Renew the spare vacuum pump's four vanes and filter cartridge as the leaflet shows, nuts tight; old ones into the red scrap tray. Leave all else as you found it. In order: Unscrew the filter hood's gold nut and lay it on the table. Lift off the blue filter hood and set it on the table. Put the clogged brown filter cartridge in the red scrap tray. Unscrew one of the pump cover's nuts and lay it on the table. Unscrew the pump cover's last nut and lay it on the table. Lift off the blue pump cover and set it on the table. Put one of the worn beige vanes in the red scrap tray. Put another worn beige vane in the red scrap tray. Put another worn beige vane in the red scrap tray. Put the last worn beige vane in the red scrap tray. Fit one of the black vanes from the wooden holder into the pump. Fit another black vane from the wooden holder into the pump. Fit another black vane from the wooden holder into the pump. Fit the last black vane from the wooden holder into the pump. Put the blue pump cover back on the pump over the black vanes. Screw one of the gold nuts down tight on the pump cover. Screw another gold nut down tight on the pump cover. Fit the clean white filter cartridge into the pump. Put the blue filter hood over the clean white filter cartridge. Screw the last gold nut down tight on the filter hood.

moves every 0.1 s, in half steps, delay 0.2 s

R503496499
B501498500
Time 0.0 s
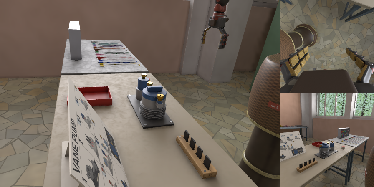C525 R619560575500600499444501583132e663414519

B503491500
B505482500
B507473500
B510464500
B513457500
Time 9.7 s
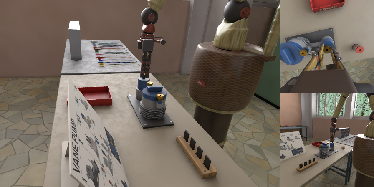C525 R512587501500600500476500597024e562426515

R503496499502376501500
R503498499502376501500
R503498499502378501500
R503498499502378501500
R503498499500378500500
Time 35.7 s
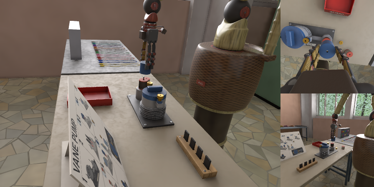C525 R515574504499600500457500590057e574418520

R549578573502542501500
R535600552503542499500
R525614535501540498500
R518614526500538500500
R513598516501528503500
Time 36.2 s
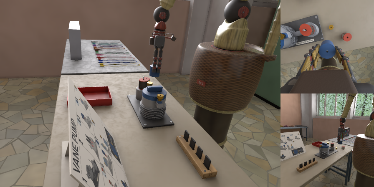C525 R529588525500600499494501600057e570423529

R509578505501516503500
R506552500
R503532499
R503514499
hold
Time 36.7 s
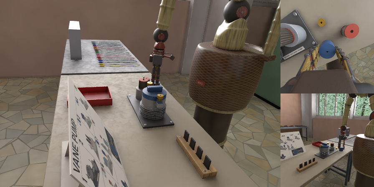C525 R531613529500600500516500599057e555441530

hold
R503500499500500500521
hold
hold
hold
hold
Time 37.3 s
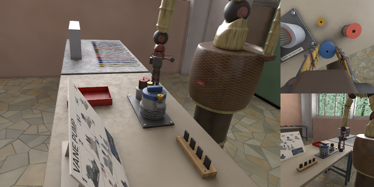C525 R531614529500600500515500599057e554443530

hold
R502496501
hold
R502492501
R503474499
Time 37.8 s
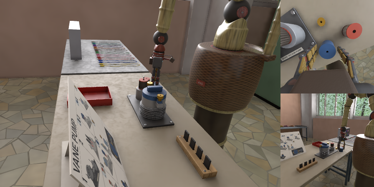C525 R531615529500600500515500599078e553443530

R503450499500500500490
R498422495500498500500
R496404488500496500500
R482394469500492500500
R470396450500490500500
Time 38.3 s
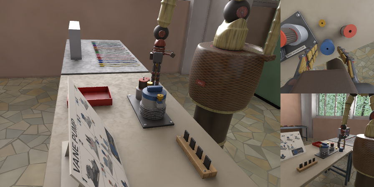C525 R531605528500600500515500599078e559435530

R451414427501490498500
R440438410499490497500
R434472404499490497500
R439506410498490499500
R461548440
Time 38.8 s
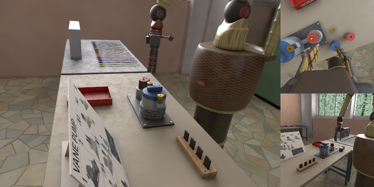C525 R521582514500600500507500600068e571421523

R486574475497496501500
R503570499
R503548503499500502473
R504524501499500502500
hold
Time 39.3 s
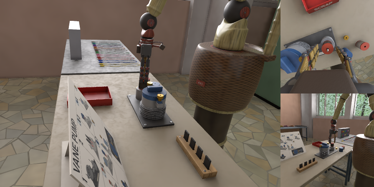C525 R512594501501600500501500600068e560432515

hold
hold
hold
hold
hold
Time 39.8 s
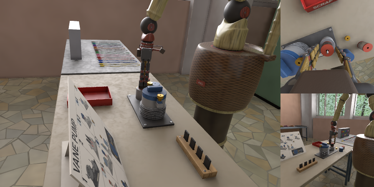C525 R512597501500600500501500600061e558434514

hold
hold
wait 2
R502476501
R502454501
R500434500
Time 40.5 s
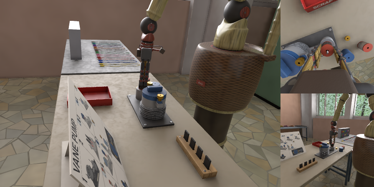C525 R512597501500600500501500600044e558434514

R504428501
R502424501
R494426500
R465442495501496498500
R430460488501492498500
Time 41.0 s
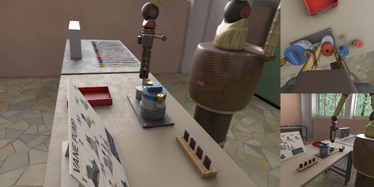C525 R512580501499600500501500600044e567424517

R400488482500490500500
R387512482500490500500
R384524483499490502500
R384524483499490502500
R389524482499490504500
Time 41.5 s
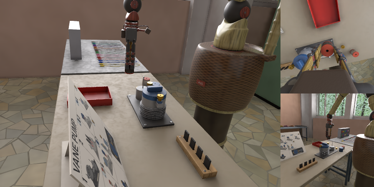C525 R489576497502600500494500600044e560427516

R390528481500490504500
R388528480500490504500
R385528481499490502500
R385528481499490504500
R388528480499490504500
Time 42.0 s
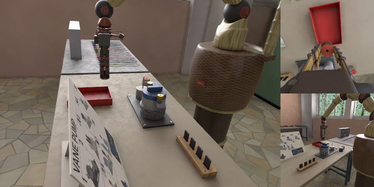C525 R458584492501600500485500599044e540446512

R401528483500492504500
R415528486500494504500
R432540488499492504500
R456568492499492504500
R482590495499494502500
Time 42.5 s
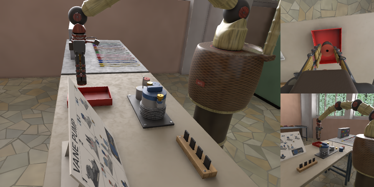C525 R433591488501600500478500598044e525474510

R497584497501496503500
R501560498
R504540500
R506524500
hold
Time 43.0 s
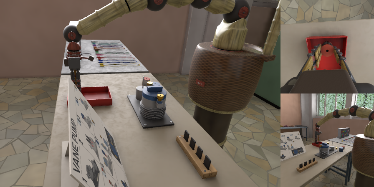C525 R426612486500600500473500596044e520496508

hold
R506500500500500500520
hold
hold
hold
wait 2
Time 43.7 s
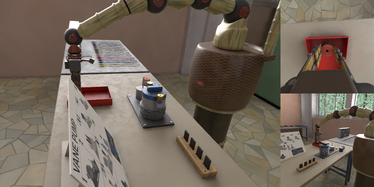C525 R426614486500600500473500596044e520499508

hold
hold
hold
R504478501
R504458500500502500479
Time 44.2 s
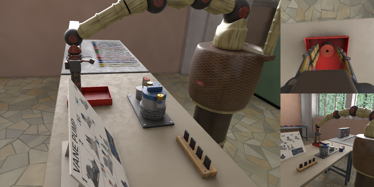C525 R427615486500600500473500596064e520499508

R509430499499522502500
R524416499500546500500
R547422495500562500500
R576448493499570497500
R594464489499574497500
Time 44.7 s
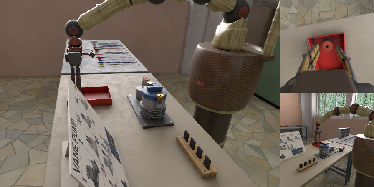C525 R428603486499600500490500599064e522486509

R605464489500580500500
R613464486500586500500
R617466487499590497500
R617464487499590497500
R617466487499590497500
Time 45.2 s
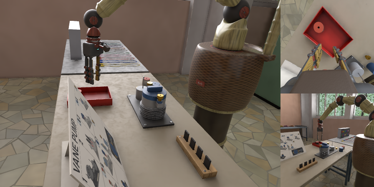C525 R452592484499600500557501582043e534458507

R617466487499590497500
R617466487499590497500
R615466487499590497500
R617470487499590497500
R616476489499588497500
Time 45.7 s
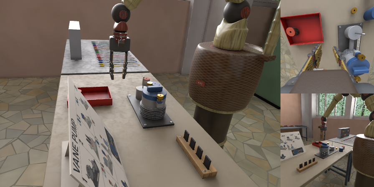C525 R479585481499600500598501521043e552437506

R614484489499588497500
R605492489499580497500
R581498491499562497500
R552500494499540497500
R522500498499520497500
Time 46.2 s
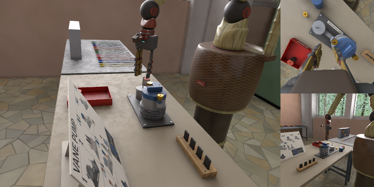C525 R512579478499600500579501438043e570425505

hold
hold
hold
R503496503
hold
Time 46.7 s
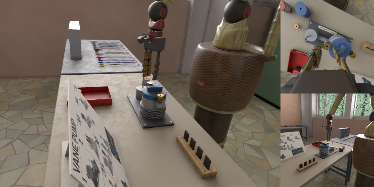C525 R519579476500600500565500424043e573423505

R503496503
hold
hold
R501518503500504500500
R501536503500506500500
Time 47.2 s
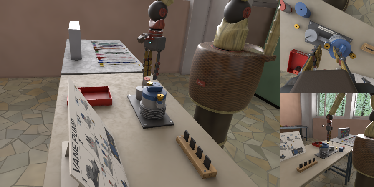C525 R519579477500600500566500425043e573423505

R501544503
R499534502500502500500
R501518503
hold
R503496503
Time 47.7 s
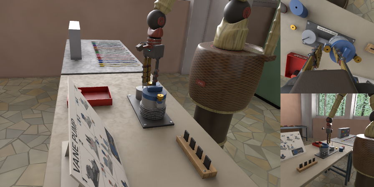C525 R519588477501600500563500423043e568428503

R503498503500500500460
R502498501500500500460
R500498500500500500460
hold
R501496503500500500461
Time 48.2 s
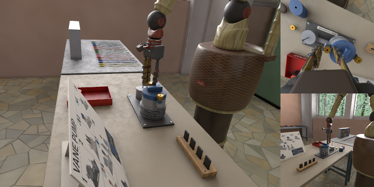C525 R519589477500600500563500423042e567429502

R503496503
hold
hold
hold
hold
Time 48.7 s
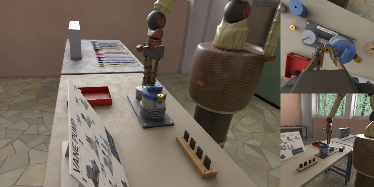C525 R519589477500600500563500423024e567429502

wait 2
R501496503500450500500
R501496503500400500500
R501496503500380500500
R501496503500378500500
R503496503500378500500
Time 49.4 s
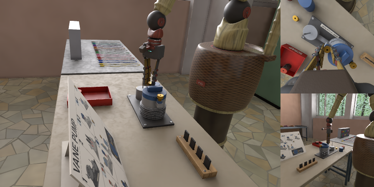C525 R519589477500600500586500449024e567429502

R503496503501378503500
R503496503501378503500
R503498503500376500500
R503498503500376500500
R503498503502378501500
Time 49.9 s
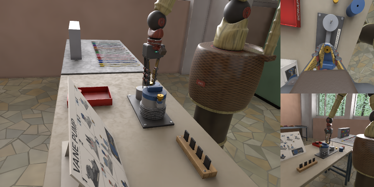C525 R519589477500600500589500545024e568429502

R503498503502378501500
R503498503502378501500
R503498503502378501500
R503498503502376501500
R503498503502376501500
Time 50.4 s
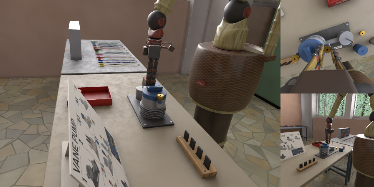C525 R519589477500600500486500599024e568429503

R503498503502378501500
R503498503502378501500
R503498503501378503500
R503498503501378503500
R503498503503376503500
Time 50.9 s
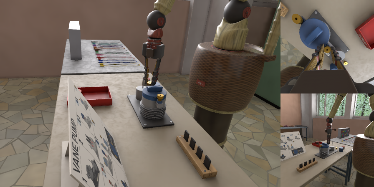C525 R519588477501600499405501530024e567429503

R503498503501376503500
R503498503501378503500
R503498503501378503500
R501498503502378501500
R501498503500378500500
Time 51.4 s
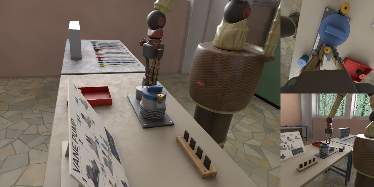C525 R519588477500600500432500427024e568429503

R501498503500386500510
R501498503502428501500
R501498503500472500500
hold
hold
